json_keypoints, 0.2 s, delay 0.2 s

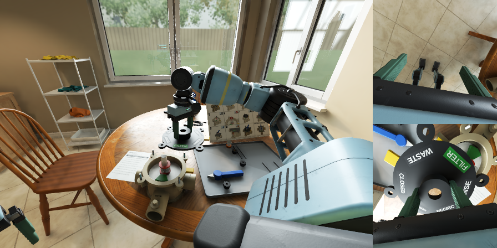R 471 -475 980, 1 1 -100, 22 97 1, 58. L 538 30 928, 0 0 -100, 0 -100 0, 110. Base. Head -56 27. Camera 188 -77 1268, 50 -74 -45, -83 -56 0
{"right": {"points": [470.2, -476.1, 1100.4, 462.3, -512.8, 979.9, 479.7, -436.6, 980.9]}, "left": {"points": [538.2, 29.9, 1048.1, 538.2, -35.1, 928.1, 538.2, 94.9, 928.1]}, "base": [0.0, 0.0, 0.000], "head": [-0.978, 0.471]}

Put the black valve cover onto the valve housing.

{"right": {"points": [486.5, -398.1, 1094.7, 481.0, -430.4, 974.3, 496.3, -363.7, 975.2]}, "left": {"points": [538.2, 30.3, 1048.0, 538.3, -34.7, 928.0, 538.2, 95.3, 927.9]}, "base": [0.1, 0.1, 0.000], "head": [-0.979, 0.468]}
